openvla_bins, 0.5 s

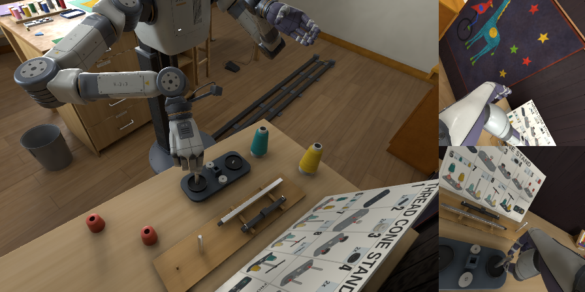R -62 57 639, 1 73 68, 29 65 -71, 5, tips 15 32 124, 16 59 126, 6 44 70, -10 41 62, -22 41 56. L 219 -336 675, -4 74 -67, -97 -19 -15, 96, tips 15 12 123, 21 -106 124, 4 -106 125, -13 -107 122, -28 -104 102. Base. Camera 601, 2 -69 -73

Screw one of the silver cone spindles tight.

128 128 128 128 128 128 0 120 135 127 136 122 127 128 128 128 128 128 128 128 128 128 128 128 128 128 128 128 255 128 128 128 128 128 128 128 128 128 128 128 128 128 128 128 128 128 128
